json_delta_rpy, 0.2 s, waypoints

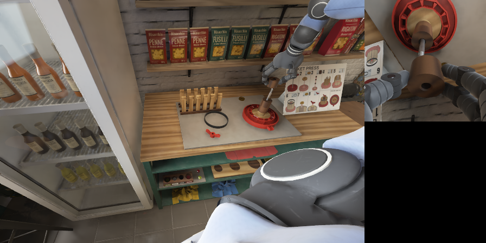R 429 -854 270, 25 -30 -92, 76 65 -1, 43, tips 0 -33 176, 15 32 178, -15 32 178. Base. Camera 120 -57 639, 60 -41 -68, -57 -82 0

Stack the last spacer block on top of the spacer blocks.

{"arm": {"position": {"x": -10.7, "y": -5.4, "z": -55.1}, "rotation": {"roll": -0.1, "pitch": 0.1, "yaw": 0.0}, "grip": 0.19, "thumb": {"thumb_x": 0.0, "thumb_y": 10.4, "thumb_z": -2.6}, "index": {"index_x": 0.0, "index_y": -9.3, "index_z": -2.0}, "middle": {"middle_x": 0.0, "middle_y": -6.6, "middle_z": -2.0}}, "base": {"forward": -0.1, "left": 0.0, "turn_left": 0.0}}
